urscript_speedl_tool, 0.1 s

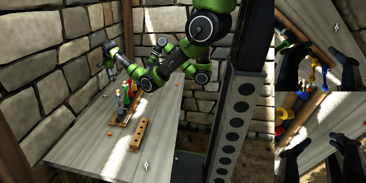R 88 523 1129, -1 100 0, 83 0 55, 48, tips 0 -33 145, 12 32 146, -12 32 146. L -201 507 1076, 3 100 -4, -45 5 89, 42, tips 0 30 145, 12 -29 146, -12 -29 147. Base. Camera 1476, -2 50 87, 100 5 0

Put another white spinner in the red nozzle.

speedl(in_tool([0.000, 0.000, 0.000, 0.00, 0.00, 0.00]), a=5) # right
rq_move(158) # right
set_thumb([0.000, 0.000, 0.000]) # right
set_index([0.000, 0.000, 0.000]) # right
set_middle([0.000, 0.000, 0.000]) # right
speedl(in_tool([0.077, 0.164, 0.139, -0.13, -0.03, -0.20]), a=5) # left
rq_move(171) # left
set_thumb([0.000, 0.000, 0.000]) # left
set_index([0.000, 0.000, 0.000]) # left
set_middle([0.000, 0.000, 0.000]) # left
set_base([0.000, 0.000, 0.00])
